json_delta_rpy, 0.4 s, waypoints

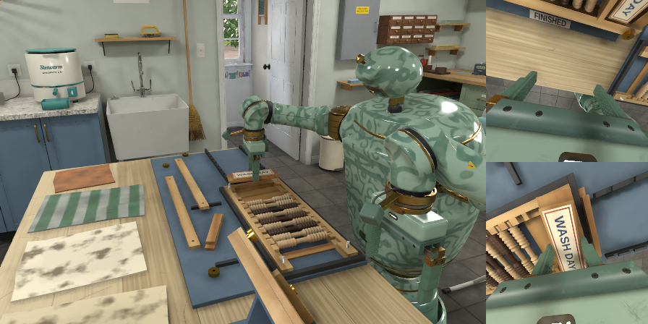R 425 -253 959, 0 -1 -100, -13 -99 1, 49. L 415 378 1040, 0 0 -100, 0 -100 0, 110. Base. Camera 803 748 1420, -30 -88 -37, -94 33 -1

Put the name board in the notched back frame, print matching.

{"right": {"position": {"x": -9.6, "y": 28.5, "z": -18.6}, "rotation": {"roll": 0.5, "pitch": -0.1, "yaw": 7.2}, "grip": 0.36}, "left": {"position": {"x": -0.2, "y": -0.2, "z": 0.1}}, "base": {"forward": 0.0, "left": -0.1, "turn_left": 0.0}}
